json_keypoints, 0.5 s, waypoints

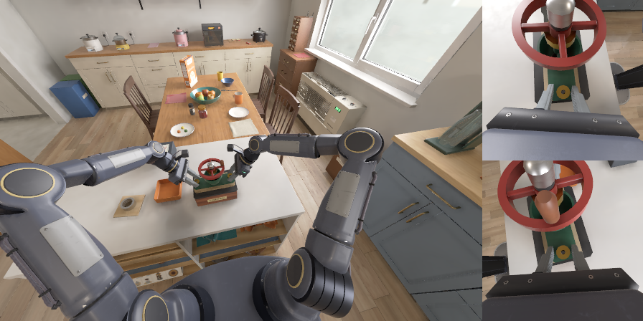R 511 -68 121, 8 55 -83, 99 -16 -1, 35. L 513 89 124, -9 -54 -83, -99 16 0, 35. Base. Camera 51 -18 721, 66 -15 -73, -22 -98 0
{"right": {"points": [501.7, -134.0, 220.8, 484.3, -64.1, 121.0, 538.7, -72.8, 120.6]}, "left": {"points": [523.4, 154.1, 223.7, 485.9, 93.2, 123.6, 540.0, 84.3, 123.7]}, "base": [0.0, 0.0, 0.000]}

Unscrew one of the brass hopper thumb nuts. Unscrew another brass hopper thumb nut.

{"right": {"points": [459.9, -109.7, 221.0, 493.4, -46.2, 120.9, 528.7, -89.3, 120.9]}, "left": {"points": [563.6, 130.9, 222.3, 494.6, 109.9, 122.6, 529.5, 67.5, 122.4]}, "base": [0.0, 0.1, 0.000]}
